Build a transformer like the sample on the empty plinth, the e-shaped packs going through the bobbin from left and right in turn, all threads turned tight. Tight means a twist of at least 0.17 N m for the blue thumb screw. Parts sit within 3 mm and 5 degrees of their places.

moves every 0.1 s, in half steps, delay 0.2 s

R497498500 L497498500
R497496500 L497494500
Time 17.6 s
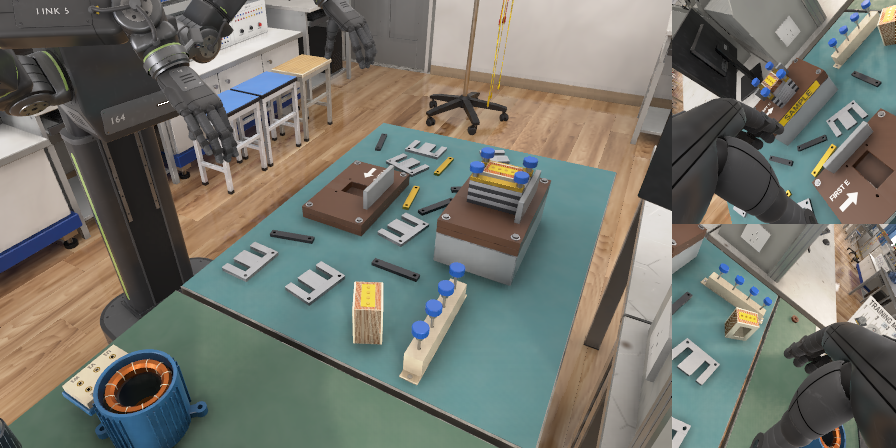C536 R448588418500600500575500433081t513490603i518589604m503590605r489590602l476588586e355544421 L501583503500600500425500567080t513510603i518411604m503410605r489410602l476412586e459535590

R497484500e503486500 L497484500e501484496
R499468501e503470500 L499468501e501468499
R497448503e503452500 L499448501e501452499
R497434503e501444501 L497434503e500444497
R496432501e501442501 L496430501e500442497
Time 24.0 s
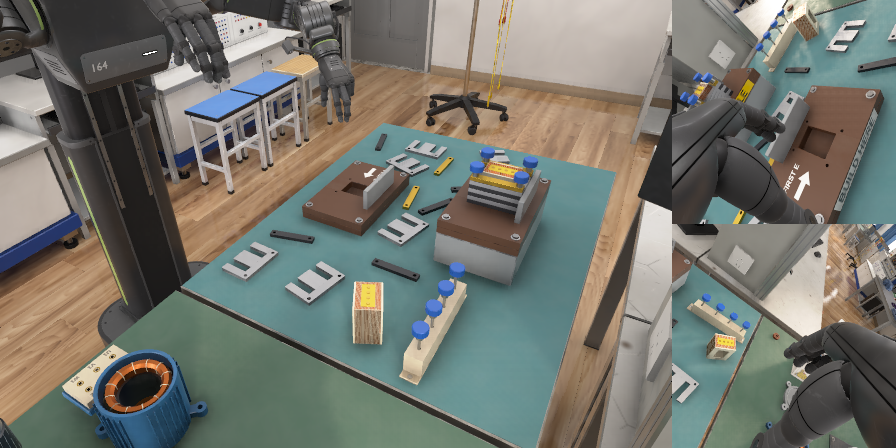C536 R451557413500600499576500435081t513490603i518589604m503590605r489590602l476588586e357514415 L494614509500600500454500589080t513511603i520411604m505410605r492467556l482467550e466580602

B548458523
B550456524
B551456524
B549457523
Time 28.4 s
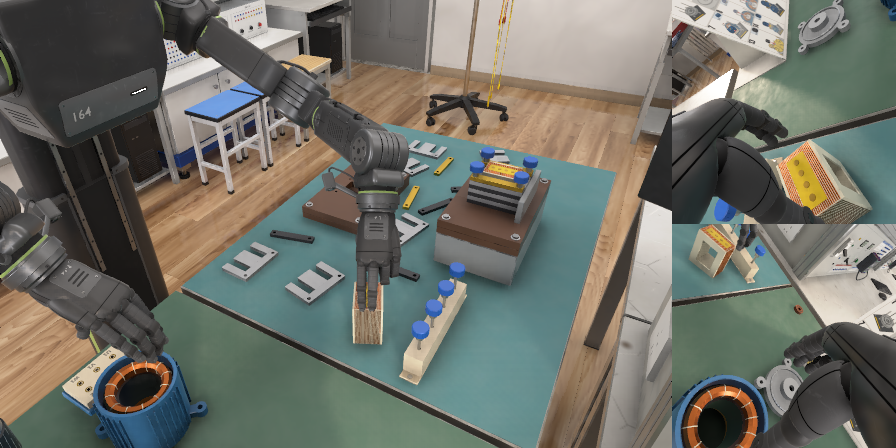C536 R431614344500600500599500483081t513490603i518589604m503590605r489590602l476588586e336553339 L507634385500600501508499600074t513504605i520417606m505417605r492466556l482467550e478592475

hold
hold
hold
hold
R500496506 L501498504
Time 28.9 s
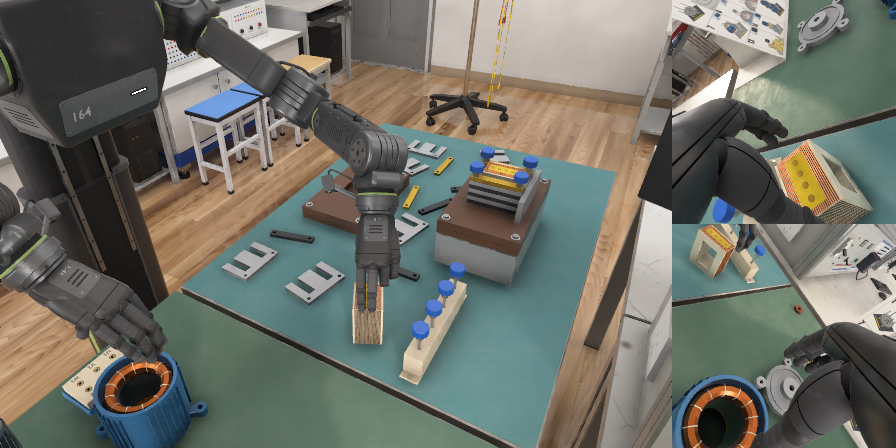C536 R431614344500600500599500483081t513490603i518589604m503590605r489590602l476588586e335553339 L507635385500600500508500600074t513504605i520417606m505417605r492466556l482467550e478593474

hold
hold
L500498506
hold
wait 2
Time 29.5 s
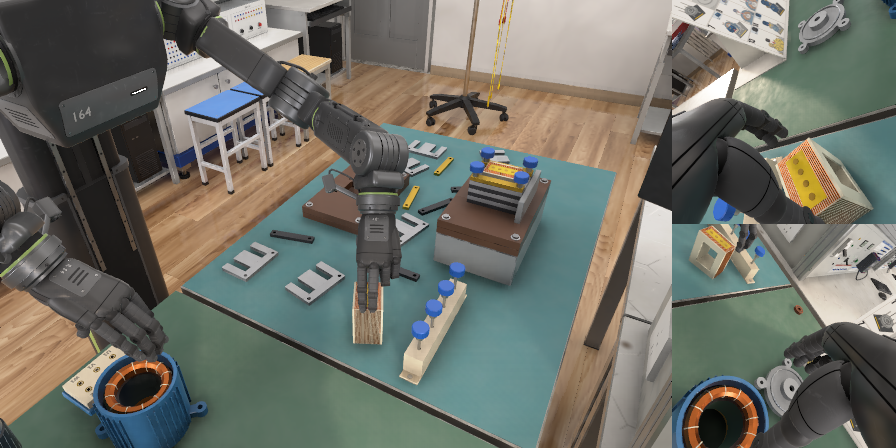C536 R431614345500600500599500483081t513490603i518589604m503590605r489590602l476588586e336553339 L507635385500600500508500600074t513504605i520417606m505417605r492466556l482467550e478593475

L500508503
L500518503499502501500
L499528501
L499532501
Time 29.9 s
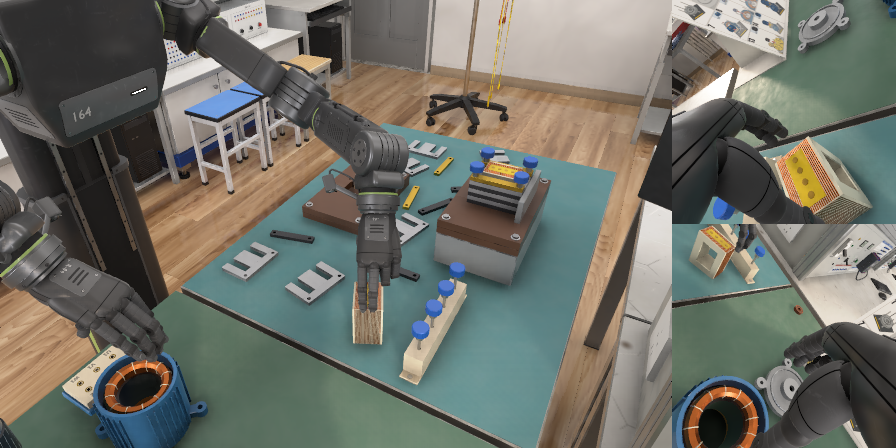C536 R431614345500600500599500483081t513490603i518589604m503590605r489590602l476588586e336553339 L507635386500600500508500600074t513504605i520417606m505417605r492466556l482467550e478593475

L497532503
L499528504
L499518504
hold
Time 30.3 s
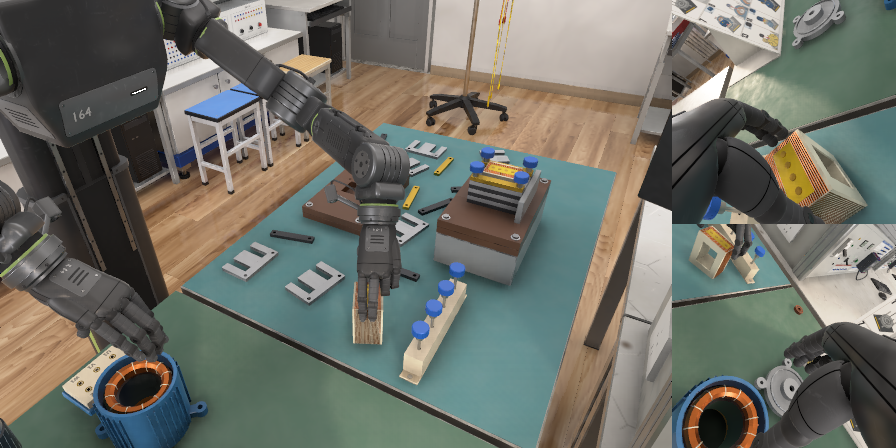C536 R431614345500600500599500483081t513490603i518589604m503590605r489590602l476588586e336553339 L507640386499600500509500600074t513504605i520417606m505417605r492466556l482467550e476594474

hold
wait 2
Lt500495500i500504500m500505500
hold
Lm500505500
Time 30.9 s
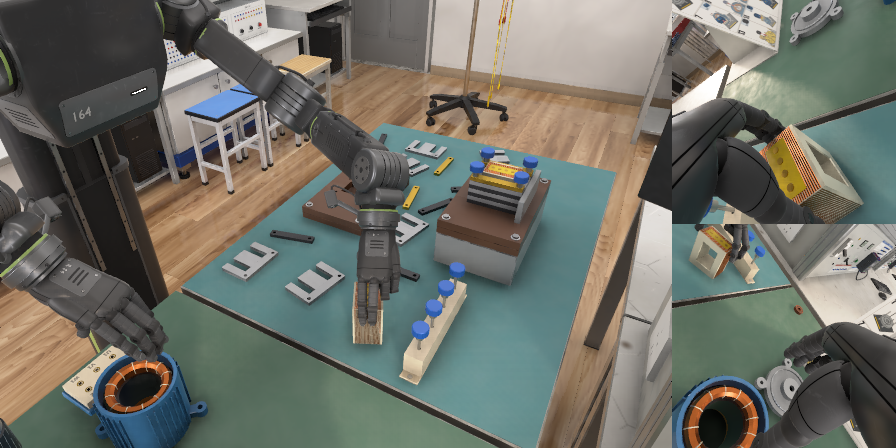C536 R431614345500600500599500483081t513490603i518589604m503590605r489590602l476588586e336553339 L507642386500600500509500600074t513504605i520417606m505417605r492466556l482467550e476595474

Lt500496500i500503500m500505500
Lt500496500i500503500m500505500
Lt500496500i500503500m500505500
Lt500496500i500503500m500499500
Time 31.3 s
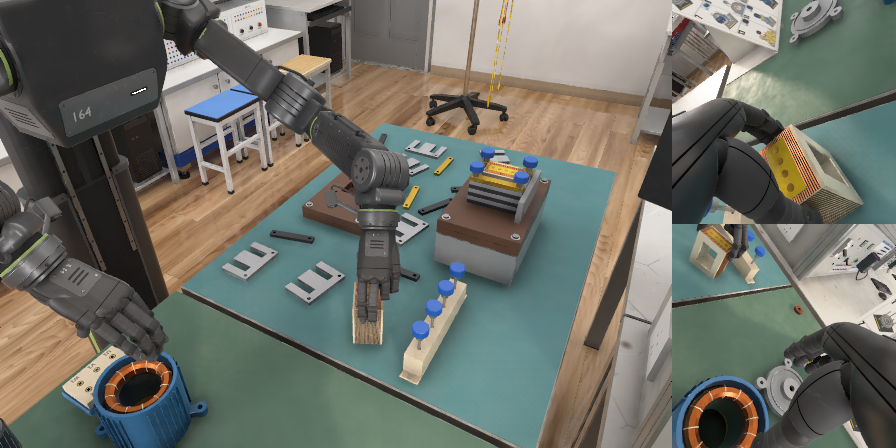C536 R431614345500600500599500483081t513490603i518589604m503590605r489590602l476588586e336553339 L507642386500600500509500600062t513498605i520422606m505424605r492466556l482467550e476595474

Lt500501500i500503500m500499500
Lt500499500i500499500m500501500
Lt500490500i500503500m500506499r500500499l500500499
Lt501479499i500509500m500511499r500500497l500500498
Lt501473497i499513500m500514498l501500498
Ll501500498
Lt501473496i499513500m500514498r500500498l501500498
L499496501r500500498
L499488501r500500498l500500498
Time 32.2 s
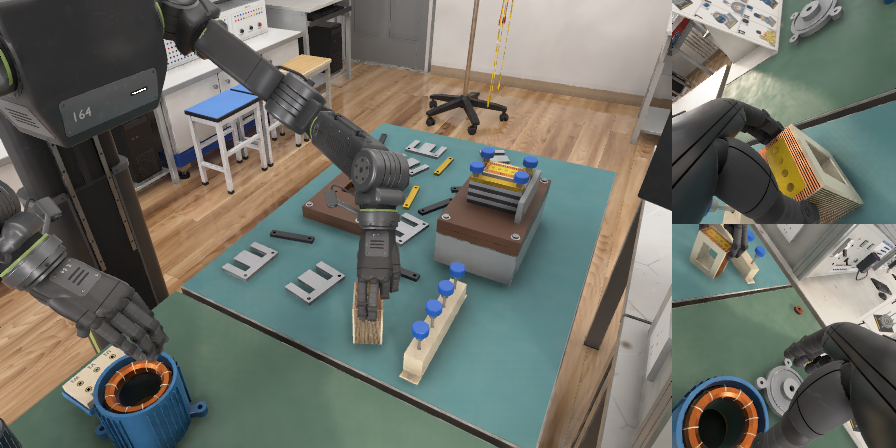C536 R431614345500600500599500483081t513490603i518589604m503590605r489590602l476588586e336553339 L507642386500600500509500600056t513495605i520425606m505425605r492466553l483467548e476595474

L499480501r500500498l500500498
L499470501
L499464507t502474496r500500498l500500498
L497462514499498499500
L497462531499492499500
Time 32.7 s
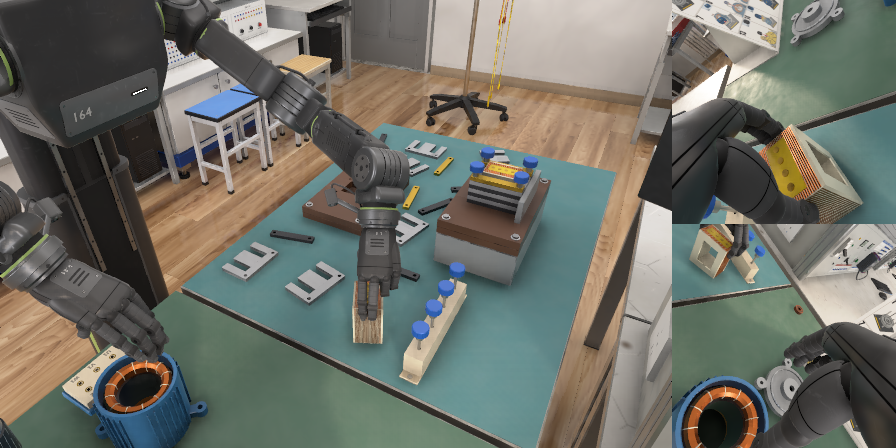C536 R432614344500600500599500483081t513490603i518589604m503590605r489590602l476588586e336553339 L507641386499600500509500600056t513494605i520425606m505425605r492467550l482467545e476595474

L498466552499484499500t501474496r500499499l500499499
L498468581499476499500
L498466609499466499500
L496462630499460499500
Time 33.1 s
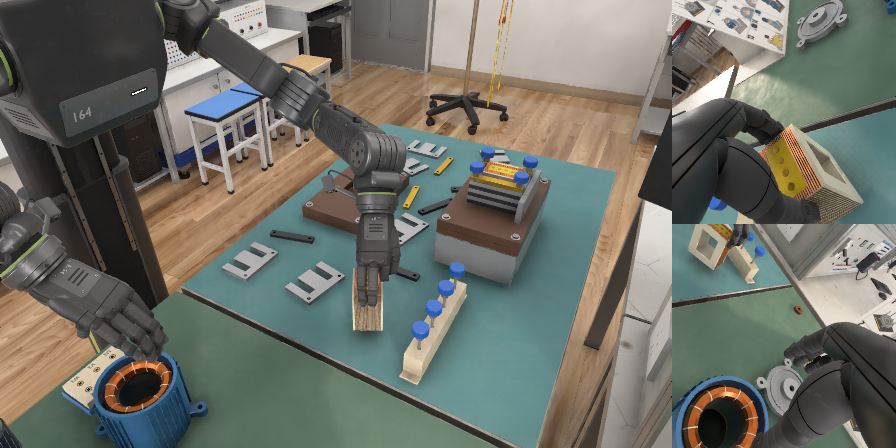C536 R431614344500600500599500483081t513490603i518589604m503590605r489590602l476588586e335553339 L507636389500600500505500600056t513494605i520425606m506425605r492466549l482467544e478595479

L496460644499456499500m499515498r499499499l500499499
L496458650499454499500
L496458653499452499500e488490650
L496458653499452499500e481478646
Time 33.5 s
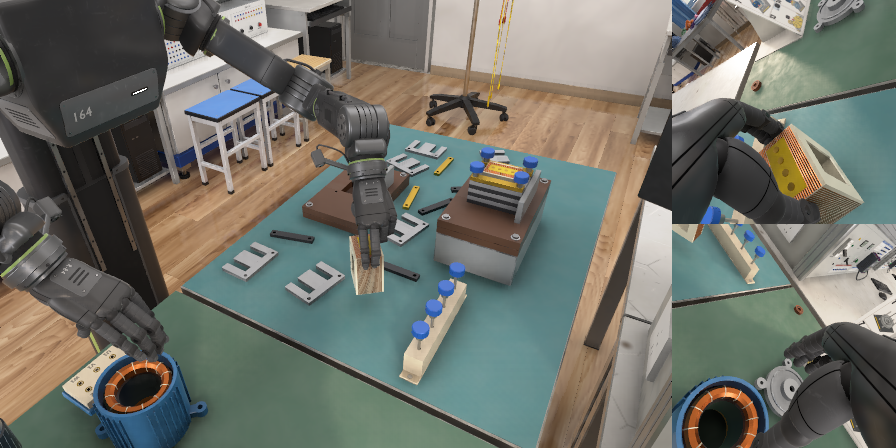C536 R431614345500600500599500483081t513490603i518589604m503590605r489590602l476588586e335553339 L507631407502600499485502599056t513494605i520425606m505425605r492466548l482466543e479599500

L496460653499452499500r500499499e475468643
L496460653499454499500e468456638
L496460653501454499500e465444633
L498464643501456499500e462434624
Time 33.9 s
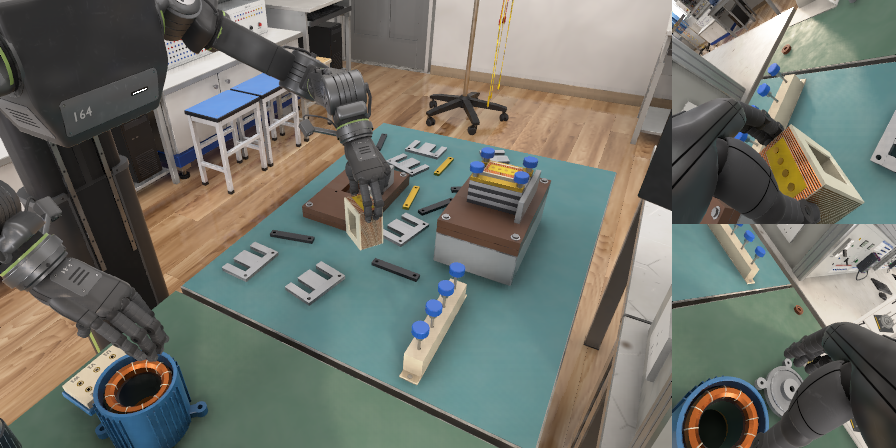C536 R431614345500600500599500483081t513490603i518589604m503590605r489590602l476588586e336553339 L507626428504600498463503593056t513494605i519425606m505425605r491465547l482465543e477597524

L498470629501460499500e463428610
L498478617501462499500e463420599
L498486615501464499500
L498492612501464499500
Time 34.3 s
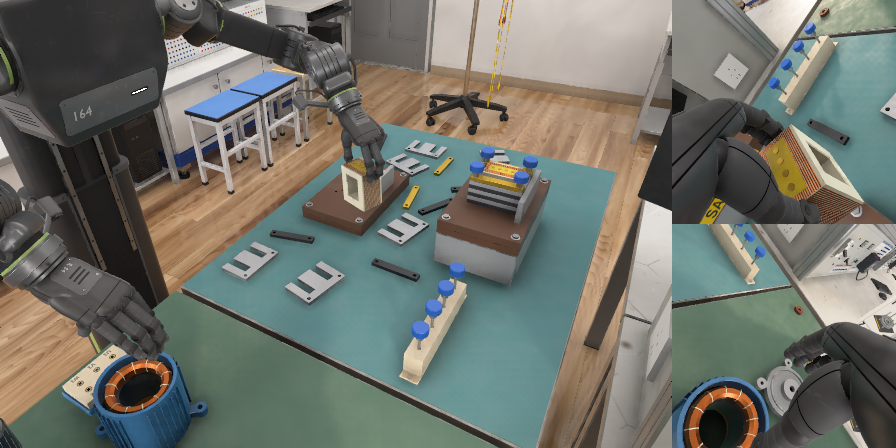C536 R432614345500600500599500483081t513490603i518589604m503590605r489590602l476588586e336553339 L507620453505600498439505579056t513494605i519425606m505426605r491464547l482465542e471587545

L496496607501466499500
L497500596501470499500
L495502583501474499500
L495508566501480496500
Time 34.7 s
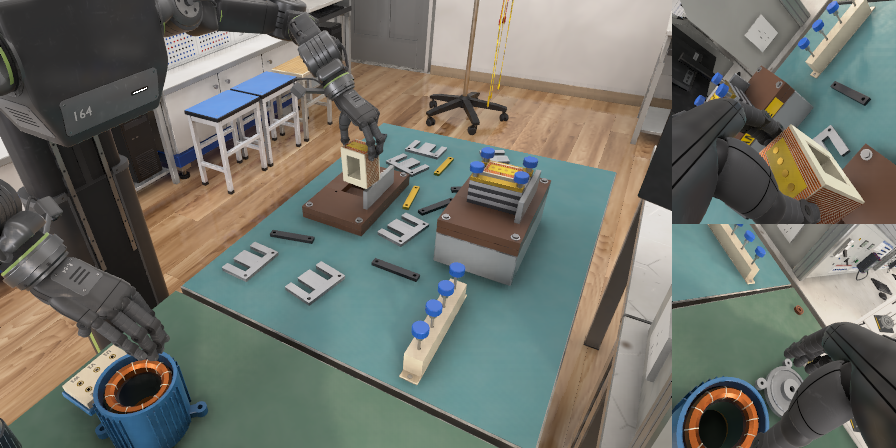C536 R432614345500600500599500483081t513490603i518589604m503590605r489590602l476588586e336553339 L507619471506600500425505566056t513494605i519425606m505426605r491464547l482465542e464571559

L494516551501484496500t500474496
L493530535503488494500
L491544520503492492500
L491548508503494489500
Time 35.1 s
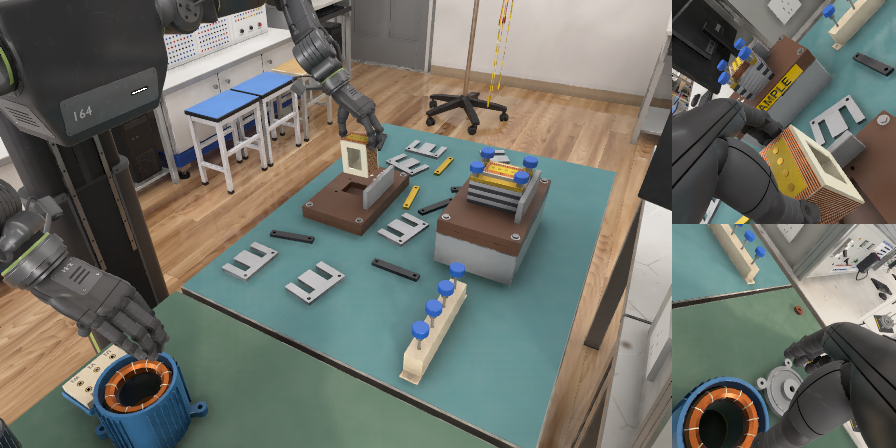C536 R432614345500600500599500483081t513490603i518589604m503590605r489590602l476588586e336553339 L507621483508600501417506556056t513495605i519425606m505426605r491464547l482465542e462553563

L491544503
L492532500501498493500
L493516499501500496500
L496504499
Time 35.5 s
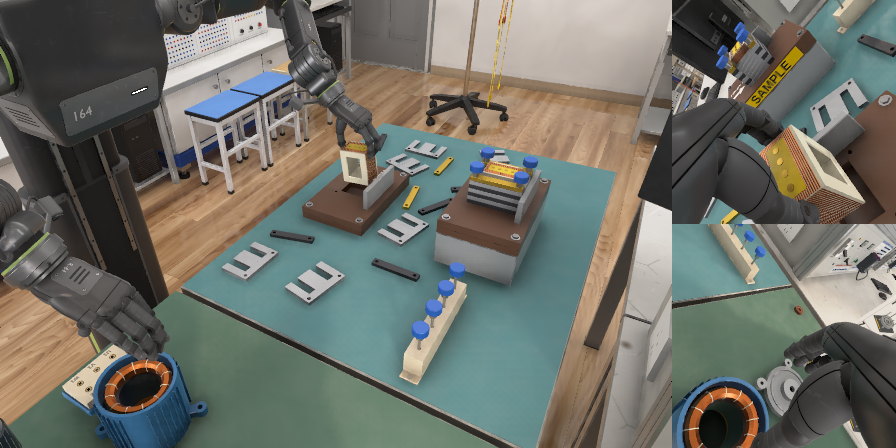C536 R432614345500600500599500483081t513490603i518589604m503590605r489590602l476588586e336553339 L507628485513599503415509552056t513495605i519426606m505426605r491464547l482465542e462556563

hold
hold
hold
hold
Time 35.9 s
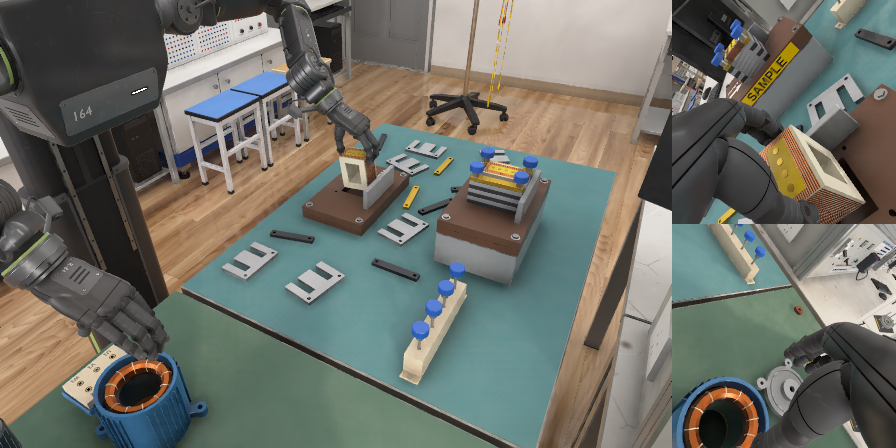C536 R432614345500600500599500483081t513490603i518589604m503590605r489590602l476588586e336553339 L506631485514599503416511552056t513495605i519426606m505426605r491464547l482465542e462559563

hold
hold
L496494499
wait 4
L496500501503500497500
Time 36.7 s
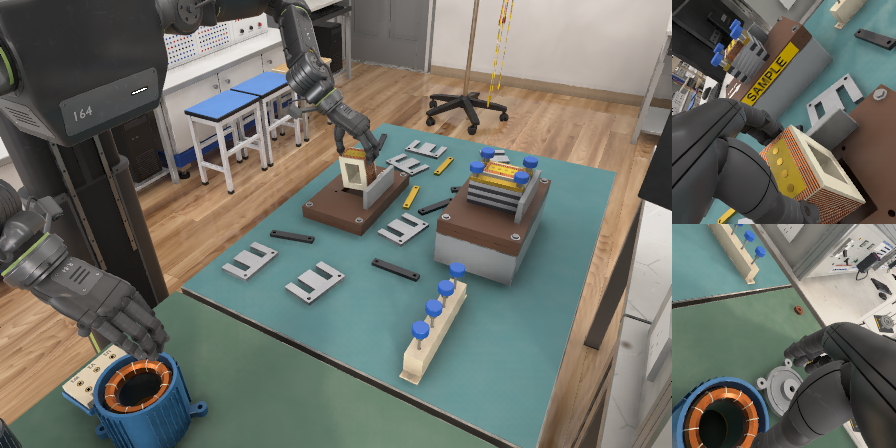C536 R432614345500600500599500483081t513490603i518589604m503590605r489590602l476588586e336553339 L506631485514599503415510552056t513495605i519426606m505426605r491464547l482465542e462560563

L496504501504500496500
L496508501t499473496m501514497
L496510501504502496500
L496510501
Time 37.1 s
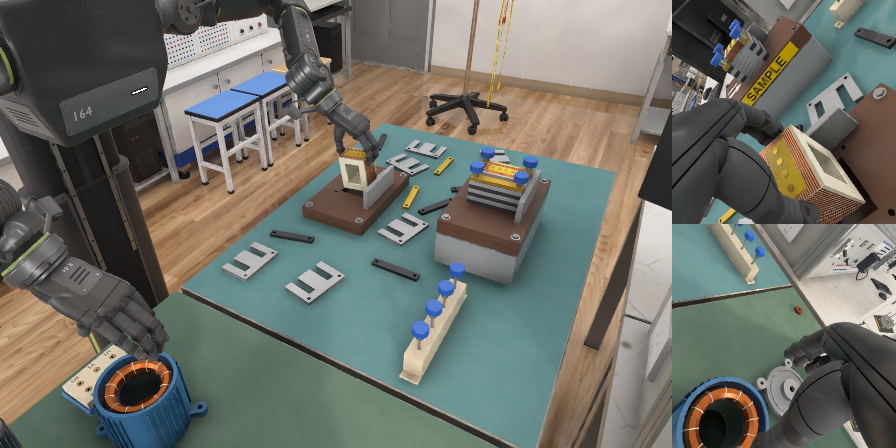C536 R432614345500600500599500483081t513490603i518589604m503590605r489590602l476588586e336553339 L506631485515599504416511553056t513495605i519426606m505426605r491464547l482465542e462561563

L494510500
L490504499
L486500497
L484496496t502474496
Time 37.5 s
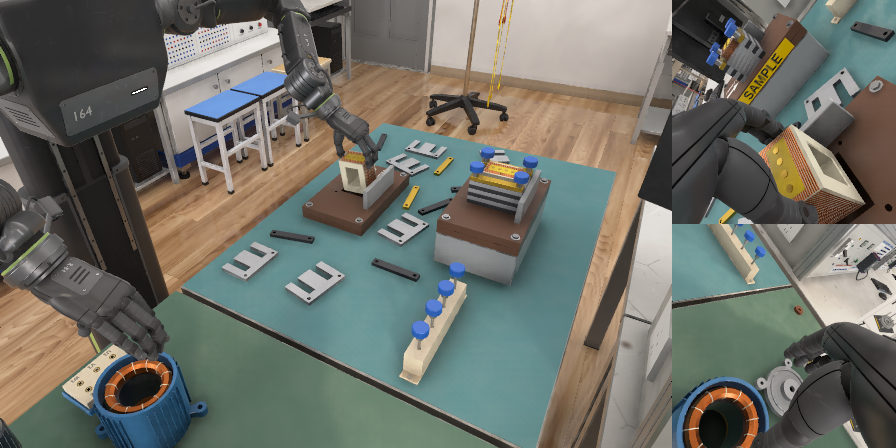C536 R432614345500600500599500483081t513490603i518589604m503590605r489590602l476588586e336553339 L506634485517598506416511553056t511495605i520426606m506425605r491464547l482465542e461563563

L484496496499500501500
L492498497499500504500
L497498500497500508500
L503500503499500513500
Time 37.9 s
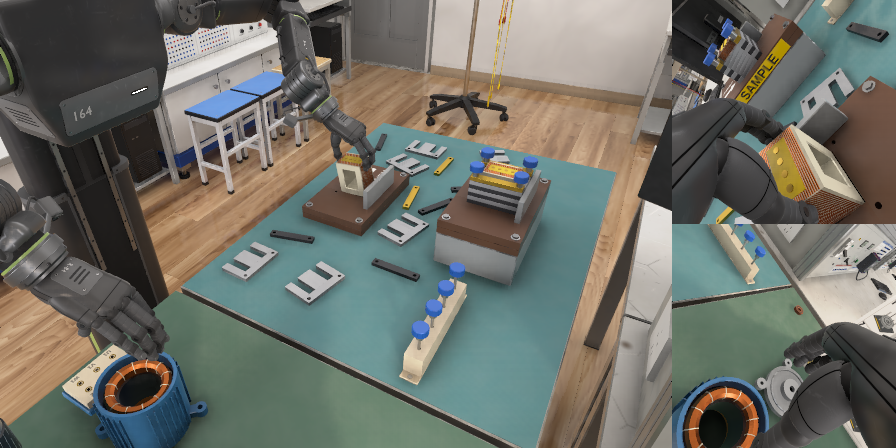C536 R432614345500600500599500483081t513490603i518589604m503590605r489590602l476588586e336553339 L504634484517598506416511553056t512495605i520426606m506426605r491464547l482465542e461564563

L507500504497500514500
L507500504497500517500
L507500504496500516500
L507500504497500514500
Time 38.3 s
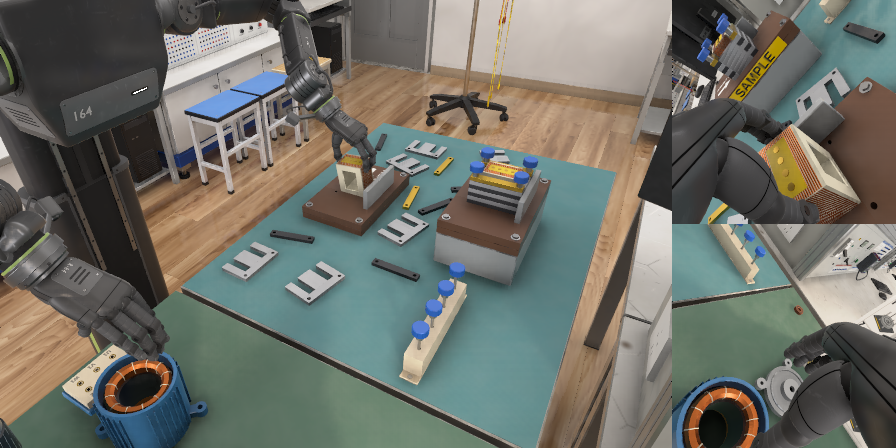C536 R432614345500600500599500483081t513490603i518589604m503590605r489590602l476588586e336553339 L505635484511599504416507553056t513494605i520425606m506425605r491464547l482465542e462564563

L506500503
L506500503
L503498503500502503500
L501498504
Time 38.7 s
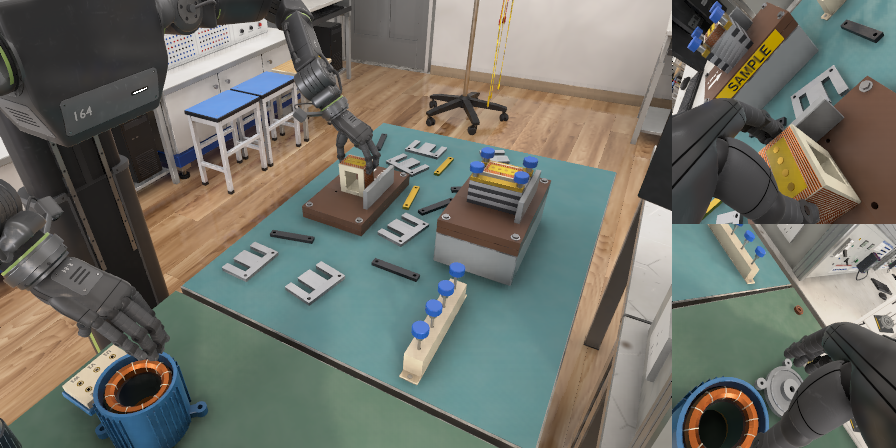C536 R432614345500600500599500483081t513490603i518589604m503590605r489590602l476588586e336553339 L506636485504600503415502553056t513494605i520425606m506425605r491464547l482465542e462564562

L500496503
Lt502474496i499513499m499514498
hold
hold
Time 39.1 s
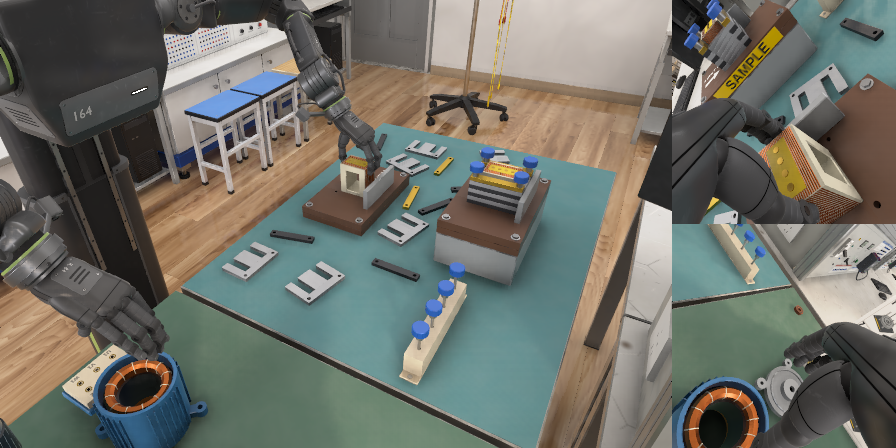C536 R432614345500600500599500483081t513490603i518589604m503590605r489590602l476588586e336553339 L507636485502600503416501554056t513494605i520425606m506425605r491464547l482465542e462564562

L497496500
L499500501
L499504501
L499508501
